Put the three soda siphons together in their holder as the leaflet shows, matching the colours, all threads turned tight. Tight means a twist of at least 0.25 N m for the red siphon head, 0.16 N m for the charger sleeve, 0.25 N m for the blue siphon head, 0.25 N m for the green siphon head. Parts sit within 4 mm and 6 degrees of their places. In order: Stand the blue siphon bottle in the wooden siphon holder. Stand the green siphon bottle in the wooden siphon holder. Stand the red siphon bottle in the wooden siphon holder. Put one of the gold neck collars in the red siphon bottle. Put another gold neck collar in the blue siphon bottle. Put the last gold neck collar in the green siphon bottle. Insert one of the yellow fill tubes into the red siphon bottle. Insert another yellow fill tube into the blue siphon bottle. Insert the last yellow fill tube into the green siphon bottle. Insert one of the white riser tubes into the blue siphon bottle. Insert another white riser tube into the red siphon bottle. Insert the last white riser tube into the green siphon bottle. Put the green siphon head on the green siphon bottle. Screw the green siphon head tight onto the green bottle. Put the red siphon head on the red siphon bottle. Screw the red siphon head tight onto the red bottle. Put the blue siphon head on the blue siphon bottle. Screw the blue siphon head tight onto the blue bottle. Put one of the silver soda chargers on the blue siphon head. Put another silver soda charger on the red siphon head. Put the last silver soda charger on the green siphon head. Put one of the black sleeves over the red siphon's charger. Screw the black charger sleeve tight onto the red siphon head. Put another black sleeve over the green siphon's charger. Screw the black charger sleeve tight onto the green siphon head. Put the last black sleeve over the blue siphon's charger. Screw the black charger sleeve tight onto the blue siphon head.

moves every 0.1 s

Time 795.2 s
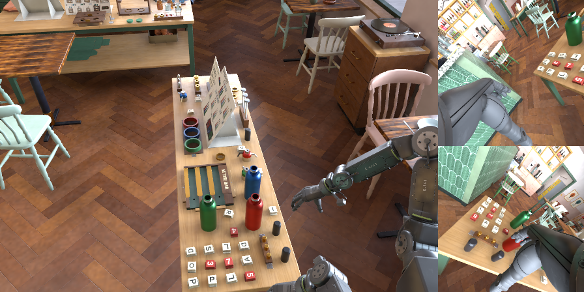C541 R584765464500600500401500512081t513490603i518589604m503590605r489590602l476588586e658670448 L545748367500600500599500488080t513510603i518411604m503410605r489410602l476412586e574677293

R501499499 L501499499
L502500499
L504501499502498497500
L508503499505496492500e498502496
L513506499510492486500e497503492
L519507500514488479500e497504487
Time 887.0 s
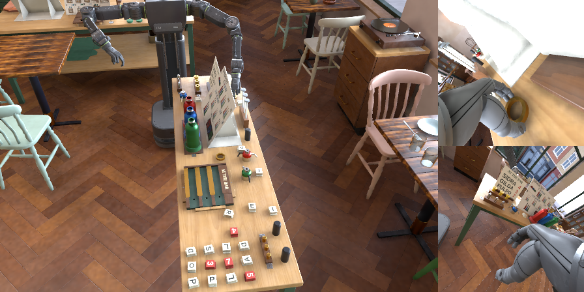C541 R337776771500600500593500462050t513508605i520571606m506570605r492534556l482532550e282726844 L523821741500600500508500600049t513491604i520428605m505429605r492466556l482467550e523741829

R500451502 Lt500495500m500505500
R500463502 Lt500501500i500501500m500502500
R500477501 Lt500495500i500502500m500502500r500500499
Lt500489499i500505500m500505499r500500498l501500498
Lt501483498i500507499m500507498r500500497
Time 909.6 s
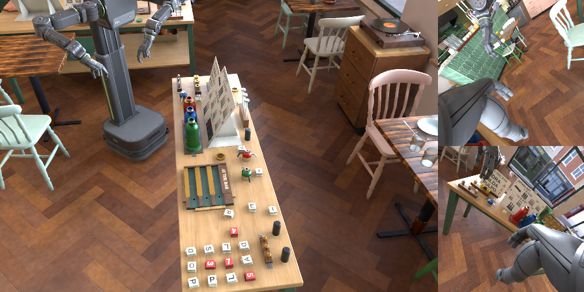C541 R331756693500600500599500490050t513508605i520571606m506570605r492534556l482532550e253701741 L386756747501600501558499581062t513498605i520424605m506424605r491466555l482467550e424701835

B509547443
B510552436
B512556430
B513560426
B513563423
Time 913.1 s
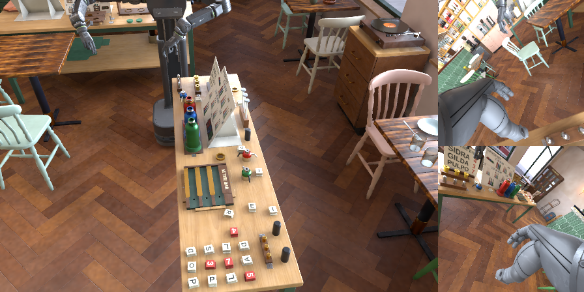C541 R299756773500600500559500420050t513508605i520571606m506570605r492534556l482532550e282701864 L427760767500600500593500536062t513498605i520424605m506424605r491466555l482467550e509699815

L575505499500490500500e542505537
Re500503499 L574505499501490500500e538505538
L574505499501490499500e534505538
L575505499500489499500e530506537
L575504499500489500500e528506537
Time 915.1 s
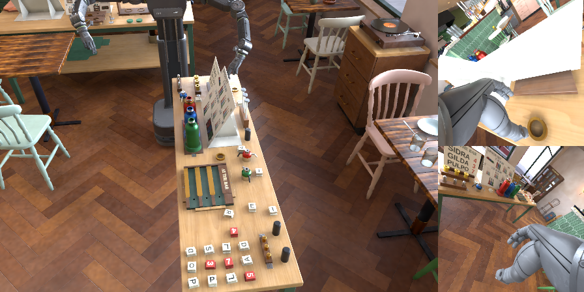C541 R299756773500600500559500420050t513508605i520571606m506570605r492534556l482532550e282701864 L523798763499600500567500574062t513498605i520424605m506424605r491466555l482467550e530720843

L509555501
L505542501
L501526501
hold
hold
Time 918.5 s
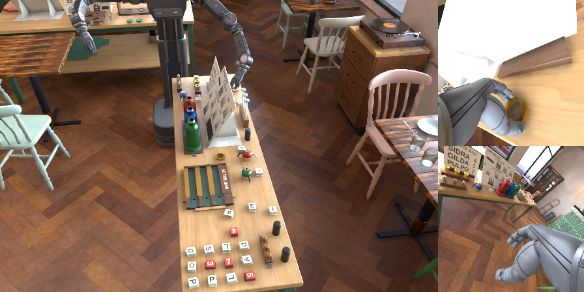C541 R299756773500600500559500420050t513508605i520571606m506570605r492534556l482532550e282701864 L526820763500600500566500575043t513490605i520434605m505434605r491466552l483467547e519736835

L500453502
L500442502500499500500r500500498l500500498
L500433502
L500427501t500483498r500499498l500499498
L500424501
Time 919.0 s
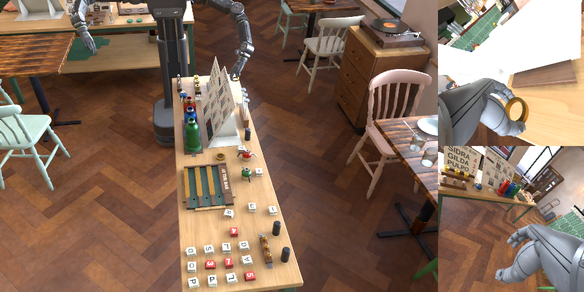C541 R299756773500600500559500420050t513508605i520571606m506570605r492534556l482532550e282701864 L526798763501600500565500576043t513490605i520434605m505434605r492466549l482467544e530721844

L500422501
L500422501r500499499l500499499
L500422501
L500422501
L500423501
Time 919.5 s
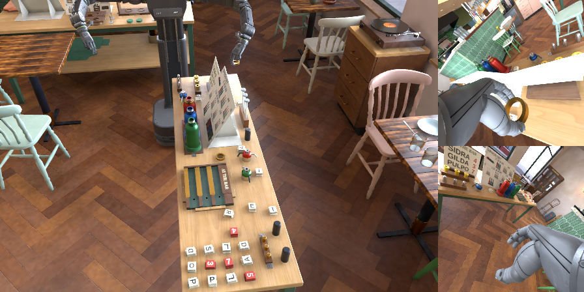C541 R299756773500600500559500420050t513508605i520571606m506570605r492534556l482532550e282701864 L526768763501600500565500576043t512490605i520434605m505434605r492465548l482465543e536709851

L500424501r500499499e503476505
L500433501e502480501
L500445501e499483499
L500462501e499489498
L500478501
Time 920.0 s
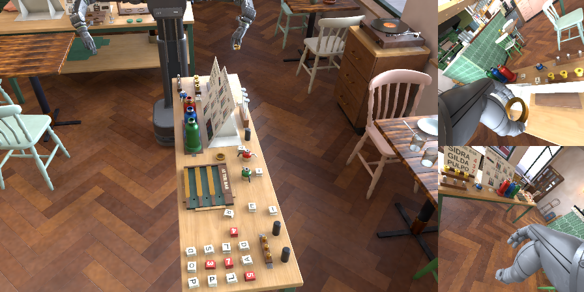C541 R299756773500600500559500420050t513508605i520571606m506570605r492534556l482532550e282701864 L526744763500600500565500576043t512490605i520434605m505434605r492464547l482465543e536702853

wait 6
L499499501
hold
hold
hold
hold
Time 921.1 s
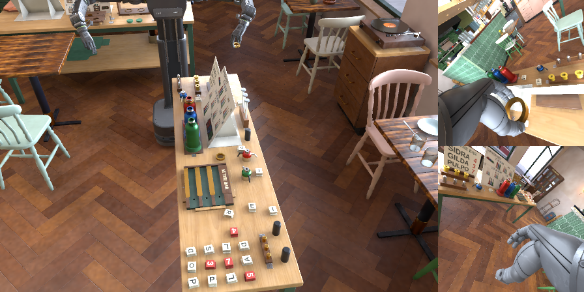C541 R299756773500600500559500420050t513508605i520571606m506570605r492534556l482532550e282701864 L526741763500600500565500576043t512490605i520434605m505434605r492464547l482465543e536701852

B499496506
B498488516
B497479528
B496471539
B494463548
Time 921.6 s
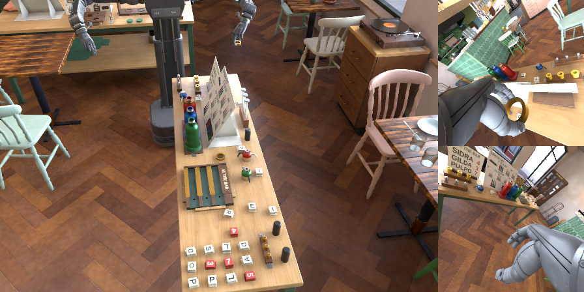C541 R301755765500600500566500424050t513508605i520571606m506570605r492534556l482532550e276701854 L528741773500600500559500581043t512490605i520434605m505434605r492464547l482465543e530701863

B494456557
B494451565
B494447571
Lt502483498m500507499 B493444575
B493441577
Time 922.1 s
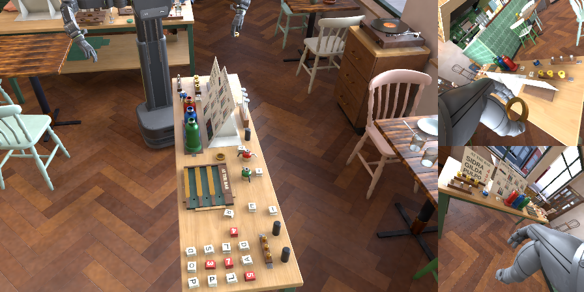C541 R307756741500600500582500443050t513508605i520571606m506570605r492534556l482532550e261701821 L525741804500600500537500593043t512490605i520434605m505434605r492464547l482465543e506701892

B493441578
B493442577
B493444574
B494448569
B495453563
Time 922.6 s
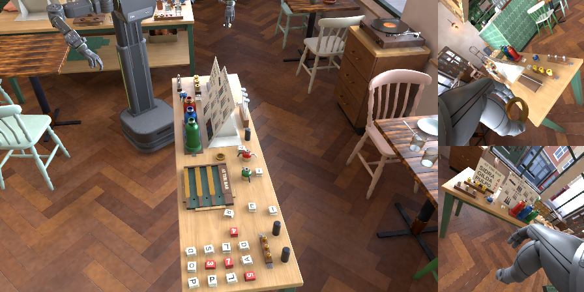C541 R322756716500600500595500468050t513508605i520571606m506570605r492534556l482532550e256701780 L513741838500600500510500600043t513489605i520434605m505434606r492464547l482465543e470701917

B495459555
B495465546
B496473536
B497481525
B498490513
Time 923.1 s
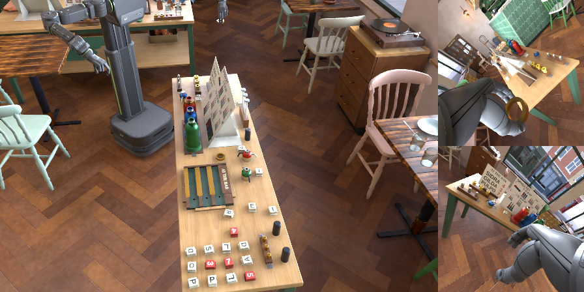C541 R333756703500600500599500484050t513508605i520571606m506570605r492534556l482532550e258701756 L502741855500600500494500600043t513489605i520434605m505434606r492464547l482465543e447701926

B499496505
B501494505
B503485509
B505477515
L495497495 B507469520
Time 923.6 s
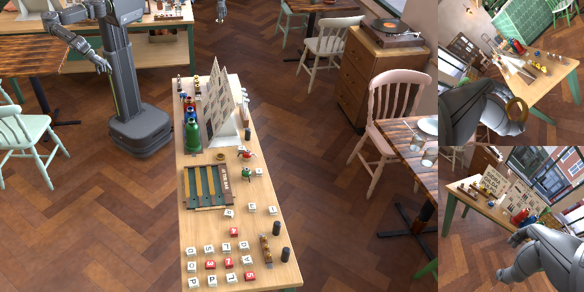C541 R336755699500600499599500487050t513508605i520571606m506570605r492534556l482532550e258701748 L500742856500600500490500600043t513489605i520434605m505434606r492464547l482465543e442701924

B508462525
B509456529
Lt500484497m500508498 B511450533
B513445536
B514442538
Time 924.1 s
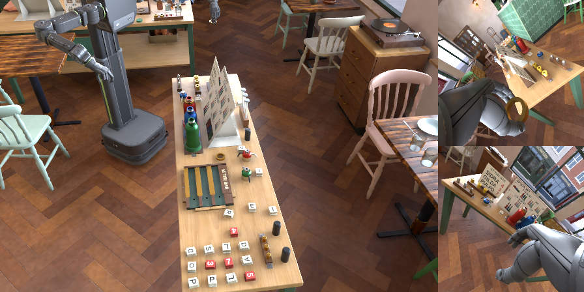C541 R344755677500600500600500499050t513508605i520571606m506570605r492534556l482532550e261701717 L489741852500600500479500598043t512489604i520434605m505434605r492464547l482465543e423701913

B514439540
B514436542
B515435543
B515436543
B515437542
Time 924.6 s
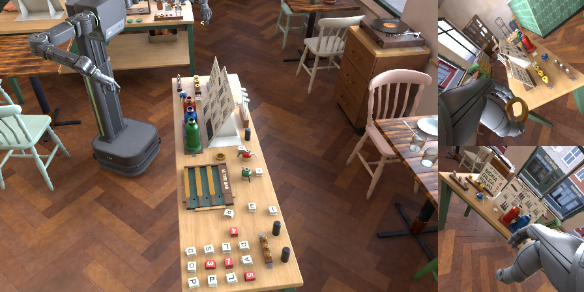C541 R359756649500600500599500515050t513508605i520571606m506570605r492534556l482532550e271701676 L474741844500600500464500593043t512489604i520434605m505434605r492464547l482465543e400701895

B514439541
B514442539
B512445536
B511450532
B510456529
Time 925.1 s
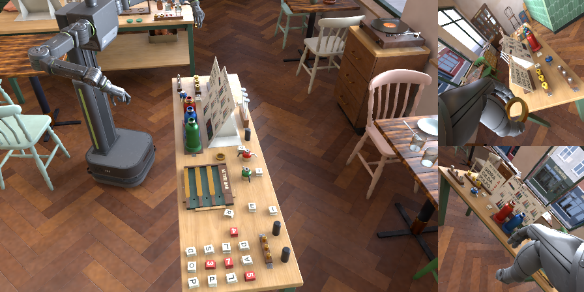C541 R376756625500600500596500529050t513508605i520571606m506570605r492534556l482532550e285701640 L463741835500600500451500587043t512489604i520434605m505434605r492464547l482465543e382701876

B508462525
B506469521
B505477515
B503485510
B501493505
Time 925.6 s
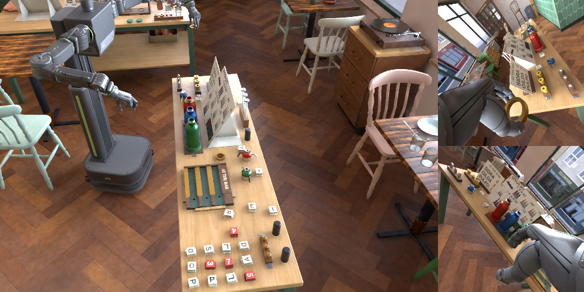C541 R386756615500600500594500535050t513508605i520571606m506570605r492534556l482532550e294701624 L457741830500600500445500583043t512489604i520434605m505434605r492464547l482465543e374701865

hold
hold
hold
hold
hold
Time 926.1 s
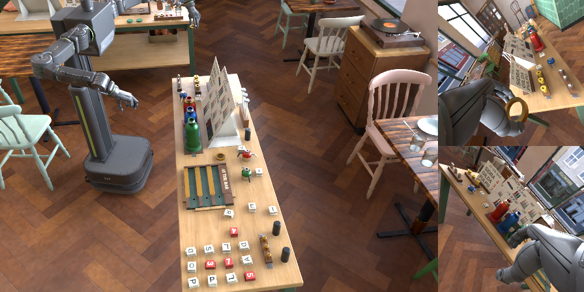C541 R386756616500600500593500536050t513508605i520571606m506570605r492534556l482532550e294701623 L457741831500600500445500583043t512489604i520434605m505434605r492464547l482465543e374701865

hold
hold
hold
B500499500
B502496501
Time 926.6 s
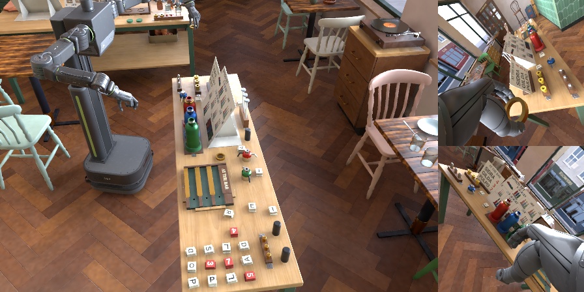C541 R386756616500600500593500536050t513508605i520571606m506570605r492534556l482532550e294701623 L457741831500600500445500583043t512489604i520434605m505434605r492464547l482465543e374701865

B505490503
B509484505
B513478507
B516472508
B518466510
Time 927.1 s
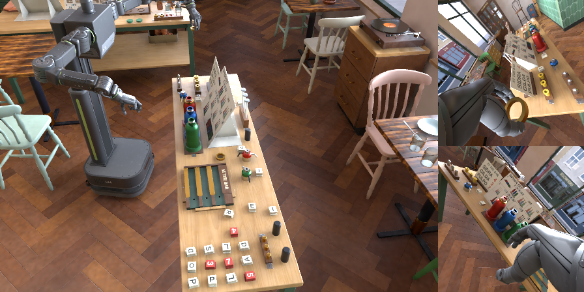C541 R393755607500600500593500537050t513508605i520571606m506570605r492534556l482532550e301701612 L460741824500600500443500582043t512489604i520434605m505434605r492464547l482465543e376701856

Lt502484498 B521461511
B524456513
B526452514
B529449516
B531445517
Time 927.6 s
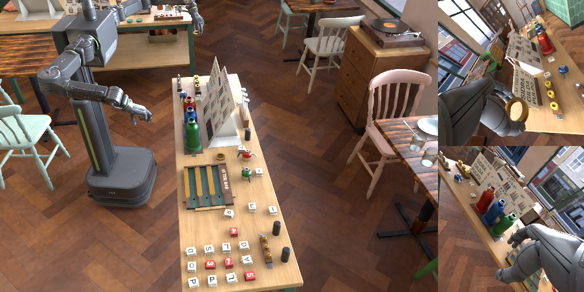C541 R410755585500600500591500542050t513508605i520571606m506570605r492534556l482532550e318701586 L465741805500600500439500579043t513490604i520434605m505434605r492464547l482465543e380701833

B532442517
B533440517
B535438518
B535437519
B535437519
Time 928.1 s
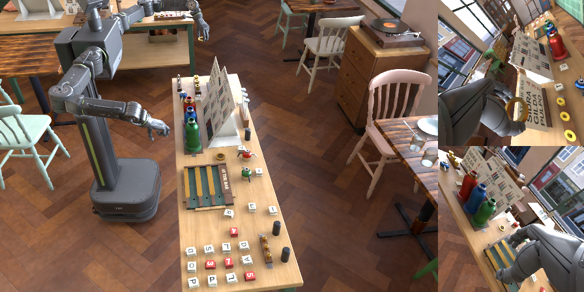C541 R435756557500600500588500548050t513508605i520571606m506570605r492534556l482532550e343701552 L475741781500600500434500575043t513490604i520434605m505434605r492464547l482465543e388701803

B535437519
B535438519
B534440518
B533442517
Lt500484498 B531444517
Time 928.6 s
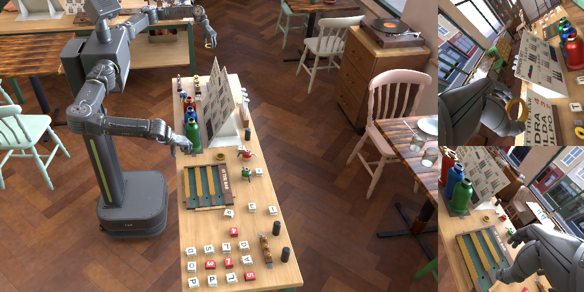C541 R462756531500600500584500554050t513508605i520571606m506570605r492534556l482532550e370701520 L486741757500600500429500570043t513490604i520434605m505434605r492464547l482465543e398701773

B529447516
B527451514
B525455513
B522459512
B519465511
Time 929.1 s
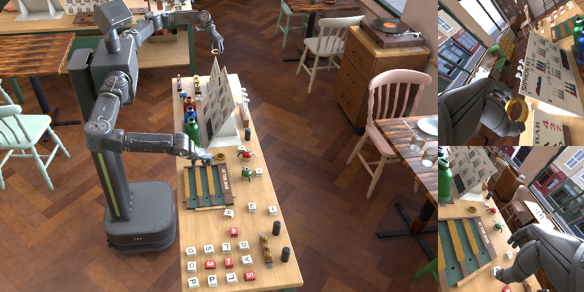C541 R484756512500600500581500559050t513508605i520571606m506570605r492534556l482532550e393701496 L496741738500600500425500566043t512490604i520434605m505434605r492464547l482465543e407701750

B516470509
B513476507
B510482505
B507488504
hold
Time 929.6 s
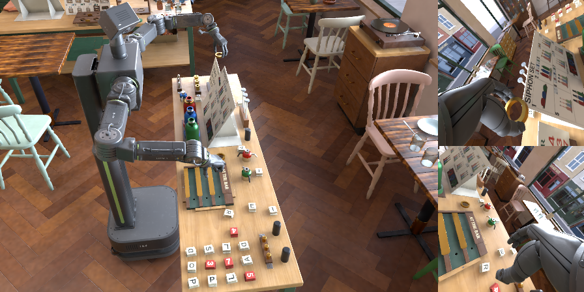C541 R495756503500600500579500561050t513508605i520571606m506570605r492534556l482532550e404701485 L501741730500600500423500564043t512490604i520434605m505434605r492464547l482465543e411701740

hold
hold
hold
hold
hold
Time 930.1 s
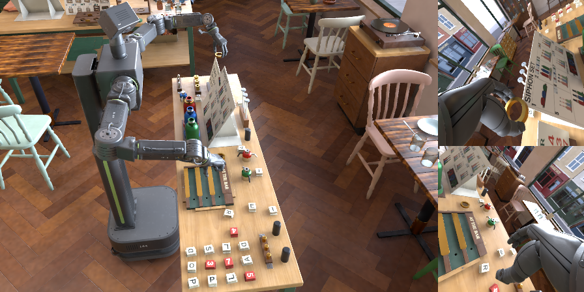C541 R494755504500600500579500561050t513508605i520571606m506570605r492534556l482532550e404701485 L501741731500600500423500564043t512490604i520434605m505434605r492464547l482465543e411701739

hold
hold
hold
L494502490500503500500
L489505478500507500500
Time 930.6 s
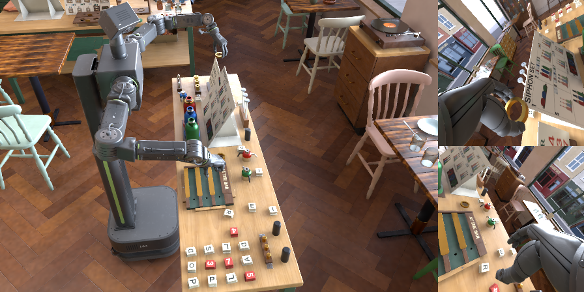C541 R495756504500600500579500561050t513508605i520571606m506570605r492534556l482532550e404701485 L501741730500600500424500565043t512490604i520434605m505434605r492464547l482465543e411701739

L482509462500512500500
L477512450500516500500
L473514442500518500500
L470516437499520500500
L469517435499521500500
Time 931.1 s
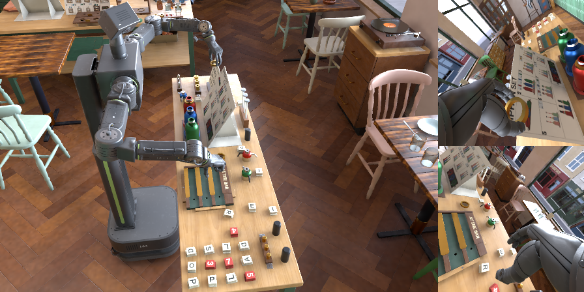C541 R495756504500600500579500561050t513508605i520571606m506570605r492534556l482532550e404701485 L493746711500600501438499579043t512490604i520434605m505434605r492464547l482465543e407703741

L469517434499521500500
L469517434499521500500e505502499
L469516434499521500500
L469516434499521500500
L469517434499521501500
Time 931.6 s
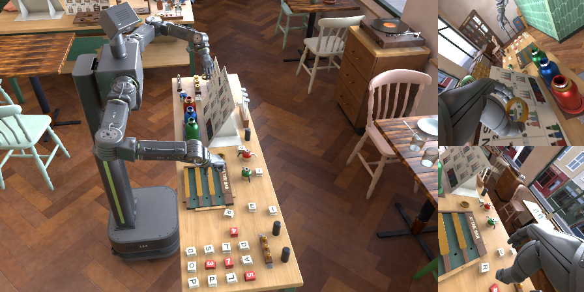C541 R495756504500600500579500561050t513508605i520571606m506570605r492534556l482532550e404701485 L481753686501600501463499593043t512490604i520434605m505434605r492464547l482465543e408704740

L469517434499521501500
L469517435499521500500e528507490
L469517434499521500500e533507487
L469517435499521500500e538507483
L471518438499520500500e540510480
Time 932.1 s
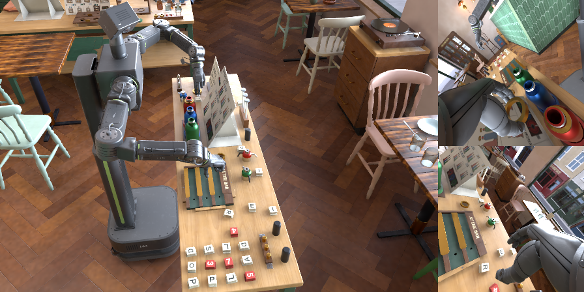C541 R495756504500600500579500561050t513508605i520571606m506570605r492534556l482532550e404701485 L469760660501600501490499600043t512490604i520434605m505434605r492464547l482465543e419707736

L473520443499518500500e539510479
L479522457499514500500
L485522471499509500500
L491516485499505500500
hold
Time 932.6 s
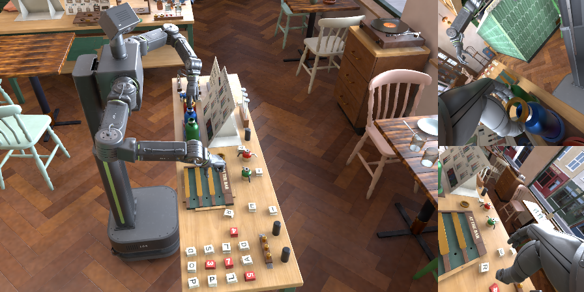C541 R495756504500600500579500561050t513508605i520571606m506570605r492534556l482532550e404701485 L462769643500600500508500600043t512490604i520434605m505434605r492464547l482465543e430711730

hold
hold
hold
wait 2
L499500502
hold
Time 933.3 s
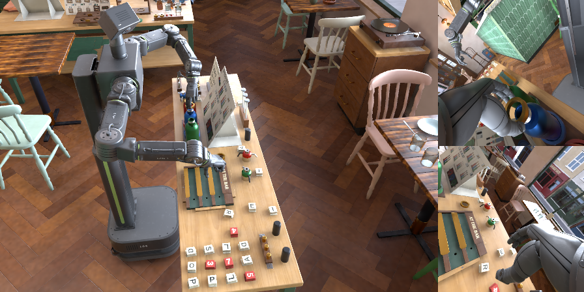C541 R495756504500600500579500561050t513508605i520571606m506570605r492534556l482532550e404701485 L462770643500600500509500600043t512490604i520434605m505434605r492464547l482465543e431711729

hold
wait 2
L498500501501500501500
L498501501501500502500
L498504501
L498506501
